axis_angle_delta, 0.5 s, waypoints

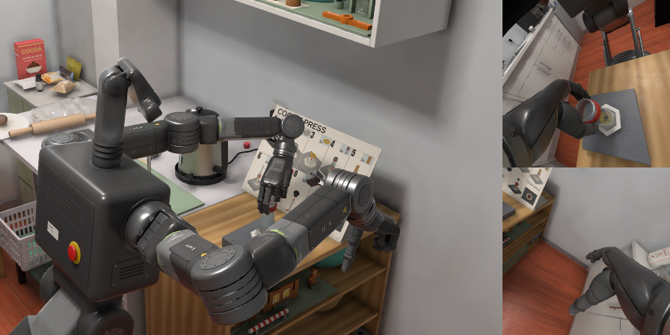R 370 -468 330, 0 0 -100, 100 0 0, 96, tips 15 -12 123, 23 106 124, 6 106 125, -10 40 66, -21 39 60. L 548 12 150, -2 0 -100, 87 50 -2, 48, tips 16 -14 124, 24 -77 125, 7 -77 126, -10 -43 56, -22 -42 50. Base. Camera -555 -1137 1114, 59 66 -47, 76 -65 4

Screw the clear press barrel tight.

right position: 0.0 0.0 0.0; thumb: 0.0 0.0 0.0; index: -0.1 0.0 0.0; middle: -0.1 0.0 0.0; ring: 0.0 0.0 0.0; little: 0.0 0.0 0.0
left position: 0.1 0.0 -0.1; rotation: 0.00 -0.01 1.00 22.8; gripper: 6.0; thumb: -0.1 0.4 0.0; index: 0.0 -0.7 0.0; middle: 0.0 -0.7 0.0; ring: 0.0 0.3 0.6; little: 0.0 0.2 0.5
base: 0.0 0.0 0.0
